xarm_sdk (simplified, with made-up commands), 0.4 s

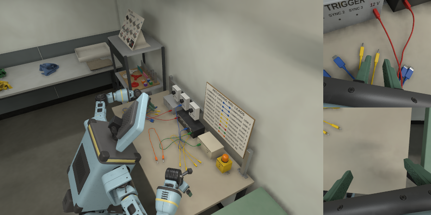R 385 -371 148, 33 9 -94, 26 -97 0, 110. L 580 468 67, 51 -38 -77, -60 -80 0, 26. Base. Camera 12 -962 1310, 32 71 -63, 89 -44 -4
right.set_servo_cartesian([384.8, -371.4, 148.3, -180.0, -20.0, 14.8])
right.set_gripper_position(850)
left.set_servo_cartesian([580.1, 467.8, 67.1, -179.8, -39.7, -37.1])
left.set_gripper_position(199)
base.move(0.0, 0.0, 0.0)

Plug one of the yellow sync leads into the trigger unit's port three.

right.set_servo_cartesian([385.0, -371.8, 148.2, -180.0, -20.1, 14.8])
left.set_servo_cartesian([579.6, 467.6, 60.6, -179.7, -39.5, -37.9])
